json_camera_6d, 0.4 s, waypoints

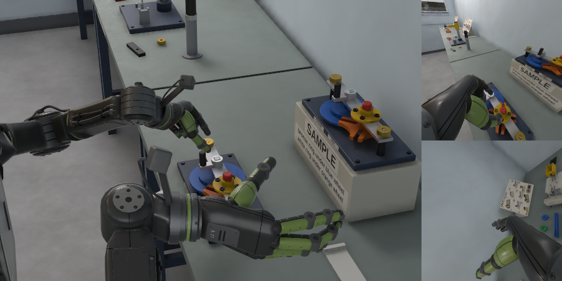R 115 65 899, 75 -40 53, 65 57 -50, 96, tips 15 -12 123, 21 106 124, 4 106 125, -13 107 122, -28 104 102. L -11 -4 1525, 61 66 44, 1 55 -84, 32, tips 15 -14 124, 15 -79 125, 6 -44 74, -10 -40 66, -22 -40 59. Base. Camera 1027, -1 -84 -54
{"right": {"position": [0.115, 0.065, 0.899], "rotation": [0.102, -0.721, -0.685, 0.651, 0.569, -0.502], "gripper": 0.096, "thumb": [0.015, -0.012, 0.123], "index": [0.021, 0.106, 0.124], "middle": [0.004, 0.106, 0.125], "ring": [-0.013, 0.107, 0.122], "little": [-0.028, 0.104, 0.102]}, "left": {"position": [-0.011, -0.004, 1.525], "rotation": [0.793, -0.513, -0.328, 0.007, 0.547, -0.837], "gripper": 0.032, "thumb": [0.015, -0.014, 0.124], "index": [0.015, -0.079, 0.125], "middle": [0.006, -0.044, 0.074], "ring": [-0.010, -0.040, 0.066], "little": [-0.022, -0.040, 0.059]}, "base": [0.000, 0.000, 0.000]}

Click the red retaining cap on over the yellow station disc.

{"right": {"position": [0.115, 0.065, 0.899], "rotation": [0.101, -0.721, -0.686, 0.651, 0.569, -0.502], "gripper": 0.096, "thumb": [0.015, -0.012, 0.123], "index": [0.021, 0.106, 0.124], "middle": [0.004, 0.106, 0.125], "ring": [-0.013, 0.107, 0.122], "little": [-0.028, 0.104, 0.102]}, "left": {"position": [-0.016, -0.014, 1.517], "rotation": [0.794, -0.512, -0.327, 0.006, 0.546, -0.838], "gripper": 0.032, "thumb": [0.015, -0.014, 0.124], "index": [0.015, -0.079, 0.125], "middle": [0.006, -0.044, 0.073], "ring": [-0.010, -0.040, 0.066], "little": [-0.022, -0.040, 0.059]}, "base": [0.000, 0.000, 0.000]}
